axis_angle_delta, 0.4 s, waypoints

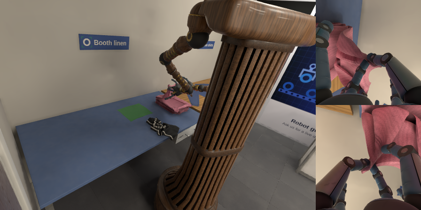R 807 -130 1038, 85 46 -27, -26 80 54, 1, tips 0 -8 177, 58 0 183, 2 13 179, -115 0 177. L 714 52 1038, 88 34 -34, -14 86 50, 0, tips 0 9 179, 116 0 177, -3 -10 178, -116 0 177. Base. Camera -797 789 1703, 82 -34 -47, -31 -94 14

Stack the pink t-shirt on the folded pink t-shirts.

right position: -1.5 -0.6 -1.5; rotation: 0.45 -0.89 0.00 3.0; gripper: 0.0; thumb: 0.0 1.1 -0.7; index: -0.7 0.0 -0.4; middle: -0.2 -1.4 -0.9; ring: -0.1 0.0 0.0
left position: -1.4 -0.6 -1.4; rotation: 0.37 -0.93 0.00 2.8; gripper: 0.1; thumb: 0.0 -3.2 -2.5; index: 0.0 0.0 -0.1; middle: 0.2 4.3 -3.6; ring: 0.0 0.0 0.0
base: 0.0 0.0 0.0
